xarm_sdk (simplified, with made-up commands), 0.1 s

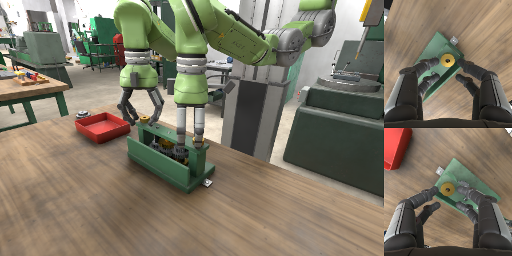R 521 -93 963, 0 0 -100, -60 80 0, 34, tips 18 -25 146, 18 25 147, -18 25 146, -18 -25 147. L 523 76 964, 0 0 -100, 78 62 0, 34, tips 18 25 147, 18 -25 147, -18 -25 146, -18 25 146. Base. Camera 832 311 1176, -72 -54 -44, -61 79 3
right.set_servo_cartesian([521.3, -93.1, 962.8, 179.9, 0.0, -142.9])
right.set_gripper_position(232)
right.move_thumb(18.2, -25.5, 146.3)
right.move_index(18.4, 25.0, 146.6)
right.move_middle(-18.4, 24.6, 146.4)
right.move_ring(-18.4, -24.7, 146.7)
left.set_servo_cartesian([523.0, 75.9, 963.6, -179.8, -0.2, 128.4])
left.set_gripper_position(229)
left.move_thumb(18.4, 25.0, 146.5)
left.move_index(18.4, -25.0, 147.0)
left.move_middle(-18.4, -24.8, 146.2)
left.move_ring(-18.4, 24.7, 146.2)
base.move(0.0, 0.0, 0.0)

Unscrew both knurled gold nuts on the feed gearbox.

right.set_servo_cartesian([525.0, -101.2, 963.0, 179.8, -0.1, -171.5])
right.set_gripper_position(231)
right.move_thumb(18.2, -25.6, 146.4)
right.move_index(18.4, 25.7, 146.6)
right.move_middle(-18.4, 24.7, 146.3)
right.move_ring(-18.4, -24.2, 146.7)
left.set_servo_cartesian([514.5, 72.8, 964.0, -179.9, 0.0, 100.3])
left.set_gripper_position(231)
left.move_thumb(18.4, 24.9, 147.0)
left.move_index(18.4, -25.1, 147.0)
left.move_middle(-18.4, -24.7, 146.2)
